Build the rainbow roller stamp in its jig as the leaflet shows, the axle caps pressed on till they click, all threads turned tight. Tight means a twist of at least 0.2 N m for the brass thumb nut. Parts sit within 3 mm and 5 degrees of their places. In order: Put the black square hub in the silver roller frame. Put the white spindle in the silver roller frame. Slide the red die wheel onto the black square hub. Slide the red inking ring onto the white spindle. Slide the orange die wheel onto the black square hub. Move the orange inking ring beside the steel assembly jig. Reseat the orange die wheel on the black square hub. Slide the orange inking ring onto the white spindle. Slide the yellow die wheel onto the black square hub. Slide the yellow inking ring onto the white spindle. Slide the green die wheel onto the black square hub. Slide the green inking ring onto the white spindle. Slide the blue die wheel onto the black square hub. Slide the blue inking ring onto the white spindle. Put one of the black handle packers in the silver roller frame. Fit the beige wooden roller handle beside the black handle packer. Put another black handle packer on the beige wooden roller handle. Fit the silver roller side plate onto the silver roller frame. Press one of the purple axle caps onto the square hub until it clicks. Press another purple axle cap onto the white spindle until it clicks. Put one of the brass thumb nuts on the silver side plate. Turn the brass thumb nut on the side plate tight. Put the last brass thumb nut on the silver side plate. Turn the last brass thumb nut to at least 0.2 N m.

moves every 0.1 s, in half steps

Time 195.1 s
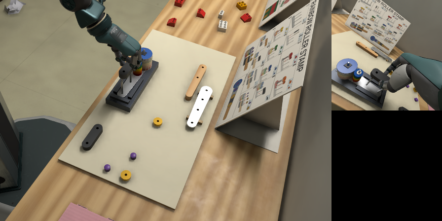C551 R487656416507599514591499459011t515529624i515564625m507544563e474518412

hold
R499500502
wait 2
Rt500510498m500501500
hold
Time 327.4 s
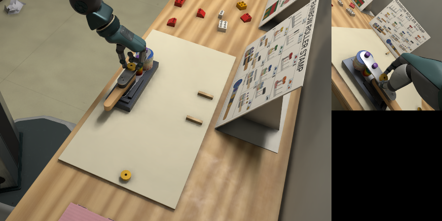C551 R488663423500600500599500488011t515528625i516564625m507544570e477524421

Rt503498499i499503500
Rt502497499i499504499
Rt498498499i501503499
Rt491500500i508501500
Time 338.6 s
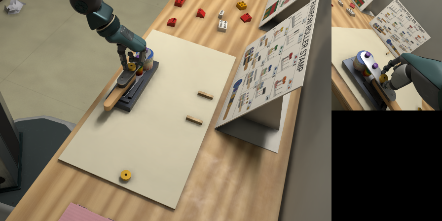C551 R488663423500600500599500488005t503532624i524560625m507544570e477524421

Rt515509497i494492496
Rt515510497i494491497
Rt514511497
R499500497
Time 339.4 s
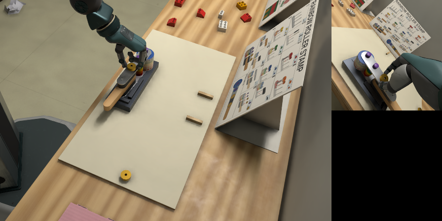C551 R488663423500600500599500488015t515526624i515567625m507544570e477524421

hold
Rt500499500i500501500
Rt499499500
Rt500501500
Rt499500500m500500502
hold
Rm500500502
Rt500499500i500501500m500500502
R503500499
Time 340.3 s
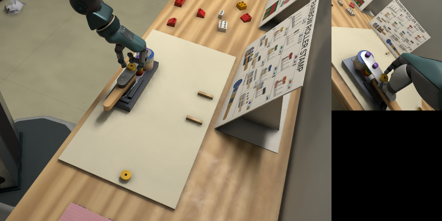C551 R488663423500600500599500488017t515525624i515569625m507544572e477524420

Rm500500502
hold
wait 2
Rt500504500i500496500
hold
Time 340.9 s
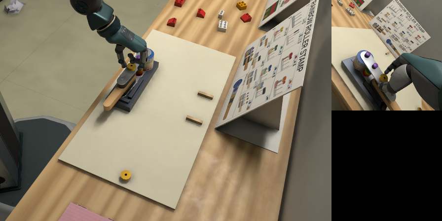C551 R489663423500600500599500488017t515525624i515569625m507544574e477524420

Ri500496500
Rt500498500i500496500
Ri500496500
Rt500501500i500499500
Rt501506499i501496499m500500499
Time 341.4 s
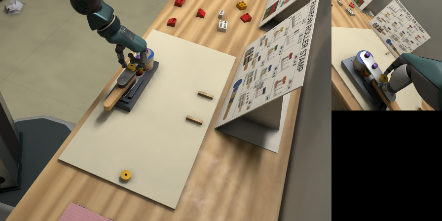C551 R489663423500600500599500488014t515525624i515565626m507544574e477524420

Rt501510498i502493497m500500497
Rt501511498i502491497
Rm500500497
Rt500509498m500500497
Rm500500497
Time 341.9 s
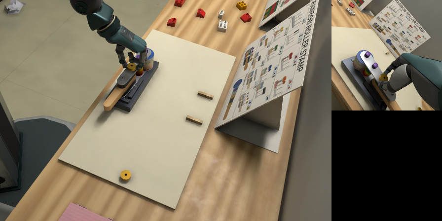C551 R489663423500600500599500488012t516527624i516564625m507544570e477524420

Rm500500497
hold
Rm500500497
hold
Rm500500497
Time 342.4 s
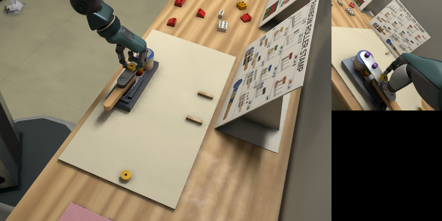C551 R489663423500600500599500488012t516527624i516564625m507544566e477524420

hold
hold
Ri500491498m500501498
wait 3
Rt500506498i501494498m500500501
Rt500496500i500504500m500500502
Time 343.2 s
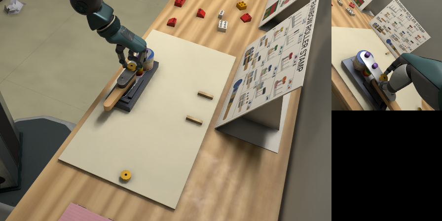C551 R489663423500600500599500488013t516527624i515564625m507545563e477524420

Rt499495500i501505500m500499503
Rt493497500i506503500m500499503
Rt488502500i512498500
Rt485506500i514494500m500500502
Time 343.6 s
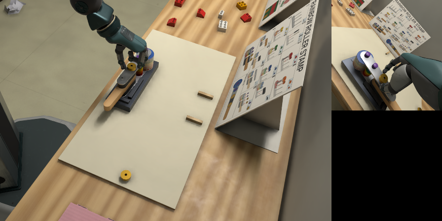C551 R489663423500600500599500488016t506524624i525567625m507544566e477524420

Rt489508500i510493500
Rt497509500i503492499m500500502
Rt505511500i496490498
Rt509512499i493488497
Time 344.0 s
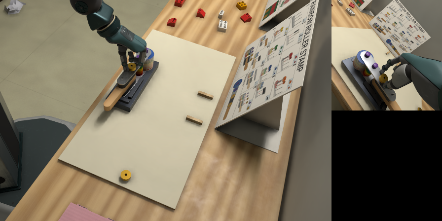C551 R489663423500600500599500488002t501534624i529557624m507544568e477524420

Rt510507500i495492498
Rt510506499
Rt511506499i495493497
R500500500t511507498i494493496m500500501
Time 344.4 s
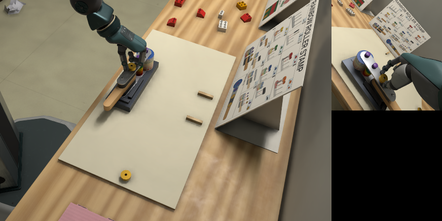C551 R489663423500600500599500488004t502532624i527558625m507544568e477524420

Rt512507498i493494497
Rt514507498i493493497
Rt515508498i494493497
Rt515509498i495492497
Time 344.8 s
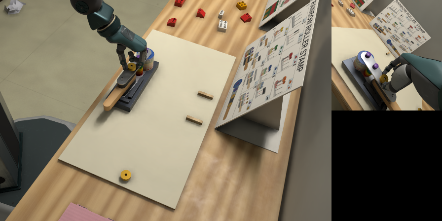C551 R489663423500600500599500489009t505529624i520562625m507544569e477524421

Rt514511498i496491497
Rt510498500i496503500
Rt509496500i498505500
Rt507495500i499506500
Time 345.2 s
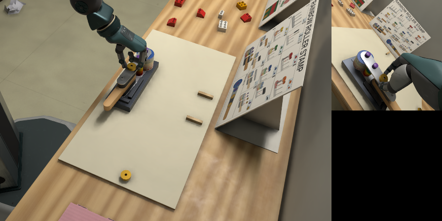C551 R489663423500600500599500488015t514525624i515566625m507544569e477524421

Rt498497500i504503500
Rt491500500i510500500
Rt486505500i514495500
Rt486508500i512493500
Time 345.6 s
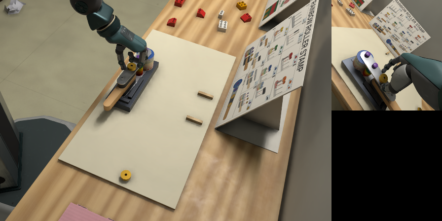C551 R489663423500600500599500488014t503526624i528565625m507544569e477524420

Rt493508500i505492499
Rt502510500i498490499
Rt509512499i494488497
Rt511508500i494491498
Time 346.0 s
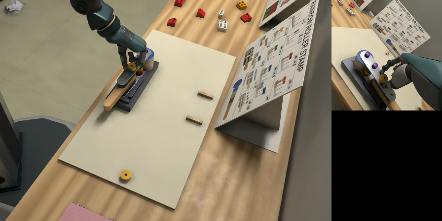C551 R489663423500600500599500488002t501534624i529558625m507544569e477524420

hold
Rt510506499i495493497
Rt511507498i494493496
Rt512507498i494493496
Rt513507498i494493496
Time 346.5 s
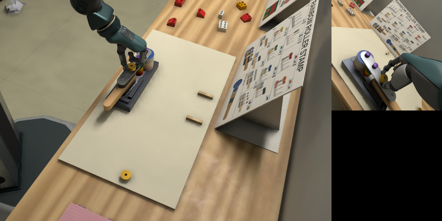C551 R489663423500600500599500488006t504531624i524560625m507544569e477524421

Rt513508498i494492497
Rt513509498i495491497
Rt513510497i496491497
Rt509511498
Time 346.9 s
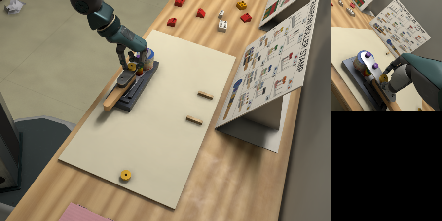C551 R489663423500600500599500489010t508528624i518562625m507544569e477524421

Rt508506499i499495498
Rt507499500i499502500
Rt506495500i499506500
Rt506495500
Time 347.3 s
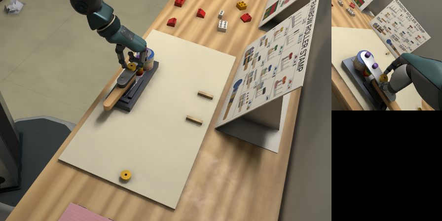C551 R489663423500600500599500488016t513525624i516567625m507544569e477524421

hold
Ri499501500
Rt501500500
Rt500501500i500501500
Rm500499503
Rm499499504
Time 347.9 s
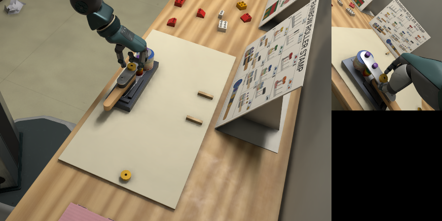C551 R489663423500600500599500488018t515523624i516569625m507544570e477524420

Rt500499501i499502501m499500504
R500500500503504499500
R498500499508512497500t500499500
R499500497514520497500m500500501
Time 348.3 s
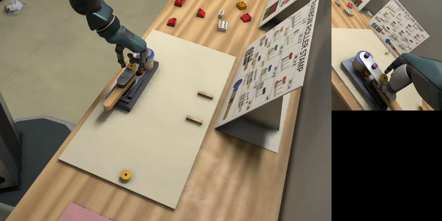C551 R489663423501600503599500484021t515522625i515572626m506544573e477524420

R499500497517524496500
R499500497517526496500
R499500497517526494500
R497500497516524493500
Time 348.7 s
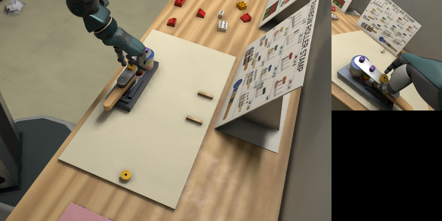C551 R489663423506599515594500466021t515522624i515572626m506543574e477526419

R497500497513520494500
R499500497510514496500
hold
hold
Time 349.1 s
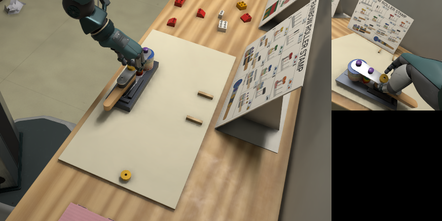C551 R489663423511597521590500456021t515522624i515572626m506543574e477527418

hold
hold
hold
hold
R498500499
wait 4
Rt500505500i500493499
hold
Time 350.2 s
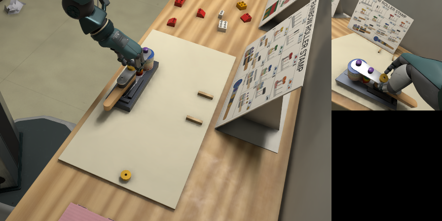C551 R488663423511597521590500456016t515524624i515568625m506543574e477527418

Ri500493500
Rt500504500i500495500
Rt500499500i500499500
Rt501504499i501496498m500500499
Rt501508498i502492497m500500497
Rt501510498i502490497
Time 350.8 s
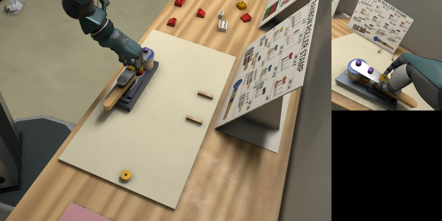C551 R488663423511597521590500456012t515527624i516565625m506544572e477527418

Rm500500497
Rm500500497
Rm500500497
R500500500m500500497
Rm500500497
R500500500500500500500
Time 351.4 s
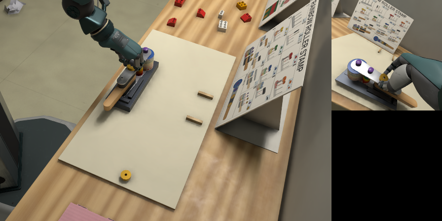C551 R488663423511597521590500456011t516528624i516565625m506544567e477527418

Rm500500497
hold
hold
Rm500501498
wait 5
Rt501505499i501495499m500500501
Rt500496500i500504500m500500502
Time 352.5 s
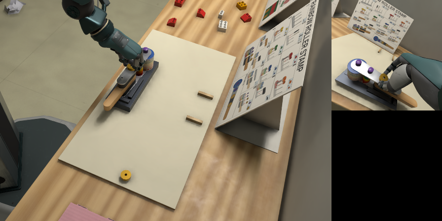C551 R488663422511597521590500456012t516527624i516565625m506545563e477527418

Rt498495500i502505500m500500503
Rt493497500i507503500m500500503
Rt487502500i512498500
Rt485507500i514493500m500500502
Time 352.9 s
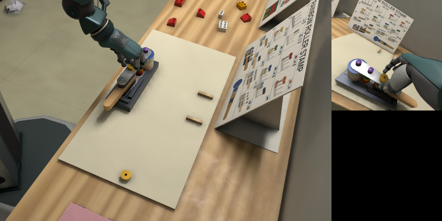C551 R488663423511597521590500456017t509524624i523568625m506545566e477527418

Rt490508500i509492500
Rt498509500i501491499
Rt506512499i495489498m500500501
Rt509513499i493488497
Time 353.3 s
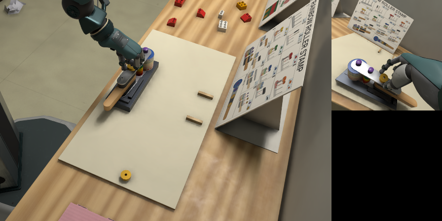C551 R488663423511597521590500456003t501533625i530558625m506545568e477527418

Rt510508499i495492497m500500501
Ri495493497
Rt510507499i494493497
Rt511507498i493493497m500500501
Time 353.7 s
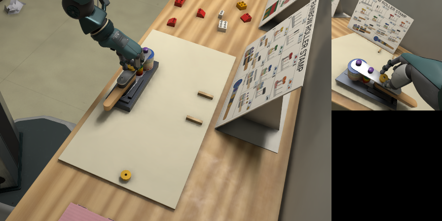C551 R488663423510597521590500456004t502533624i527559625m506545569e477527418

Rt513507498i493493497
Rt515507497i493493496
Ri493492496
Rt516509498i494491497
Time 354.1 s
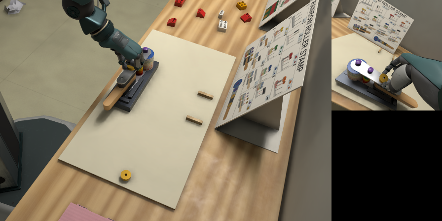C551 R488663422511597521590500457008t505530623i519562625m506545569e477528418

Rt515510498
Rt512497501i497503500
Rt512494501i499505500
R500500500t508494501i499505500
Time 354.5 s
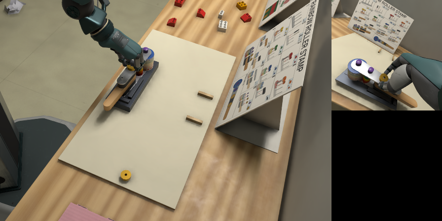C551 R488663423511597521590500456015t516525624i515567625m506545569e477527418

Rt498497500i504503500
Rt489500500i511499500
Rt484505500i515494500
Rt485508500i513492500
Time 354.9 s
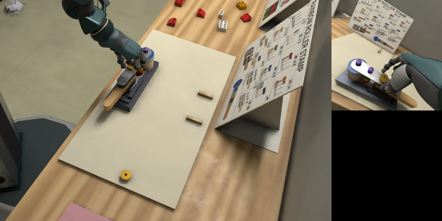C551 R488663423511597521590500456014t503526625i529565625m506545569e477527418

Rt494509500i506492499
Rt503511499i498490498
Rt508513499i493488497
Rt510509499
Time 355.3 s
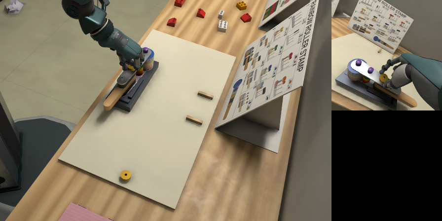C551 R488663422511597521590500456002t502534625i530558625m506545569e477527418

Ri494493497
Rt510507499
Rt511507499i494493497
Rt512507498i494493497
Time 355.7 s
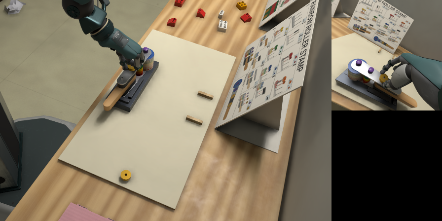C551 R488663423511597521590500456004t502533624i527560625m506545569e477527418

Rt513507498i493493497
Rt514507498i493492497
Rt515508498i494491496
Rt515509498i496491497
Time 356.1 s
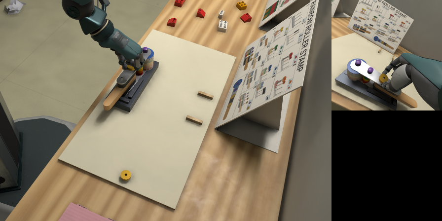C551 R488663422511597521590500457008t504531623i519562625m506545569e477527418

Rt512509498
Rt511504499i499496498
Rt511496501i499503500
Rt510493501i499507500
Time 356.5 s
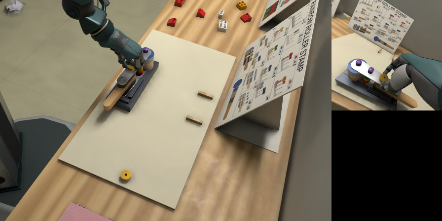C551 R488663423511597521590499457013t512527624i517566625m506545569e477528418

hold
Rt502497500
Ri499501500
Rt501499500
Rt499500500
Rt500500501i499500500m500499504
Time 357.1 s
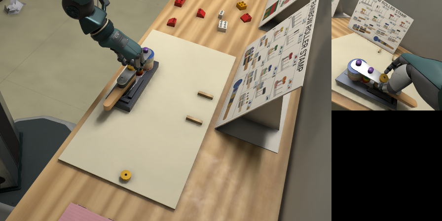C551 R488663423511597521590500456019t515523624i516570625m506545569e477527418

Rm500500502
Rt500502500m500499504
Rt501506500i500496501
Rt500506500m500500502
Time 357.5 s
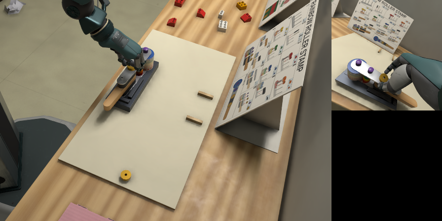C551 R488663423511597521590500456016t515525625i515569625m506543574e477527418

Rt500505500i500495500
Rt500500499i500493500
Rt500503499i500496499
Rt501508498i501492498m500500499
Rt501513497i502489496m500500497
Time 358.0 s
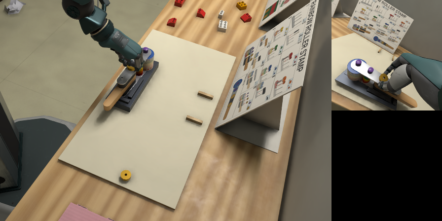C551 R488663422511597521590500456012t515527624i515565626m506544574e477527418

Rt501514496i502488496
Rt501513497m500500497
Rm500500497
Rm500500497
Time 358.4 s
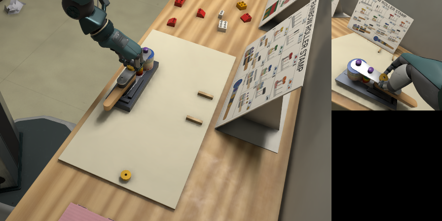C551 R488663422511597521590500456011t516528624i516565625m506544570e477528417

Rm500500497
hold
Rm500500497
hold
Rm500500497
